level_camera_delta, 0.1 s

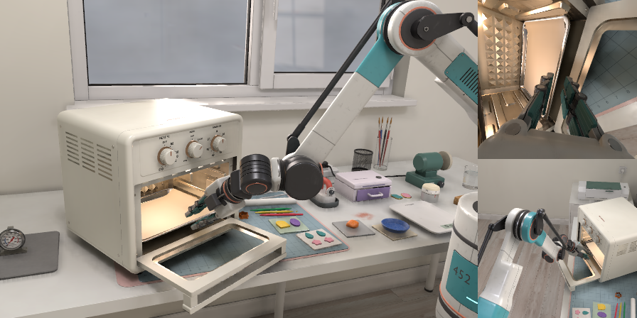R -85 494 1034, -54 67 50, 49 74 -46, 24. Camera 614, 1 30 95, 100 -4 0

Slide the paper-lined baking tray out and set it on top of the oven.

R489511515496499496500
